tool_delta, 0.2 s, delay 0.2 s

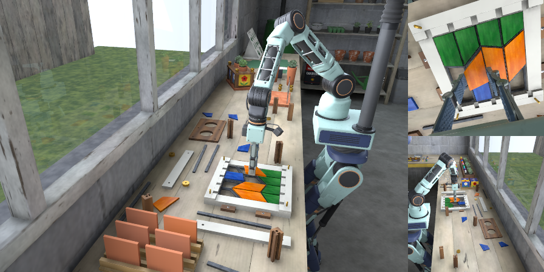R 196 629 1046, 0 100 1, -25 1 -97, 51. Base. Camera 708, 0 43 90, 100 -1 0

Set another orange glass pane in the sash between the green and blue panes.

R500499510499500501495
